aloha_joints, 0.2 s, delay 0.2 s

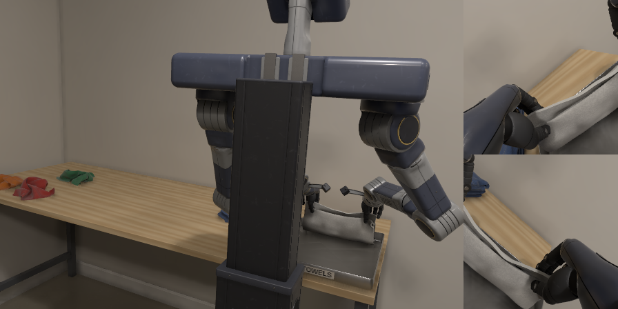R joints 39 41 -78 72 5 -36 43, 645 -154 118, 32 3 -95, 94 11 32, 3, tips 15 37 125, 21 55 127, 4 55 126, -13 48 121, -28 49 109. L joints -2 28 -25 67 -11 -40 27, 648 49 118, 32 -4 -95, -94 13 -32, 4, tips 16 -38 124, 22 -57 126, 4 -58 125, -12 -51 122, -28 -54 109. Torso joints 722. Base. Camera -850 -238 607, 90 39 -19, 41 -91 5
[-0.029, 0.486, -0.440, 1.162, -0.195, -0.692, 0.479, 0.04, 0.016, -0.038, 0.124, 0.022, -0.057, 0.126, 0.004, -0.058, 0.125, -0.012, -0.051, 0.122, -0.028, -0.054, 0.109, 0.686, 0.714, -1.356, 1.262, 0.092, -0.630, 0.744, 0.04, 0.015, 0.037, 0.125, 0.021, 0.055, 0.127, 0.004, 0.055, 0.126, -0.013, 0.048, 0.121, -0.028, 0.049, 0.109, 0.722, 0.000, 0.000, 0.000]

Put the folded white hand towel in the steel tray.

[-0.021, 0.366, -0.439, 1.222, -0.287, -0.629, 0.525, 0.00, 0.016, -0.048, 0.120, 0.021, -0.048, 0.123, 0.004, -0.055, 0.124, -0.012, -0.051, 0.122, -0.028, -0.054, 0.109, 0.785, 0.582, -1.390, 1.314, -0.037, -0.581, 0.745, 0.00, 0.016, 0.049, 0.120, 0.020, 0.046, 0.123, 0.004, 0.053, 0.124, -0.012, 0.048, 0.121, -0.028, 0.050, 0.109, 0.722, 0.000, 0.000, 0.000]
